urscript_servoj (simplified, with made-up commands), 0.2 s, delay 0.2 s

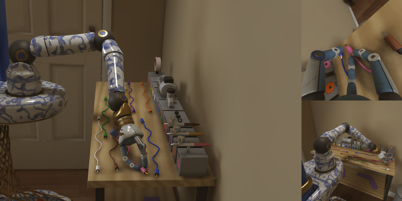R joints -8 77 -58 100 -40 -17 -72, 530 -432 18, 32 -69 -65, -27 59 -76, 24, tips 0 -32 146, 11 7 147, -13 7 148. Torso joints 527. Base. Camera 405 -1501 660, 12 93 -35, 99 -11 6
servoj([-0.1310, 1.3366, -1.0118, 1.7406, -0.6916, -0.3046, -1.2567])
rq_move(213)
set_thumb([0.000, -0.032, 0.146])
set_index([0.011, 0.007, 0.147])
set_middle([-0.013, 0.007, 0.148])
set_torso([0.527])
set_base([0.000, 0.000, 0.0000])

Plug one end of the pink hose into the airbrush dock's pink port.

servoj([-0.1479, 1.3556, -1.0287, 1.7643, -0.6662, -0.3409, -1.2678])
rq_move(197)
set_thumb([0.000, -0.033, 0.147])
set_index([0.014, 0.014, 0.149])
set_middle([-0.015, 0.013, 0.150])
set_base([0.000, 0.000, -0.0001])
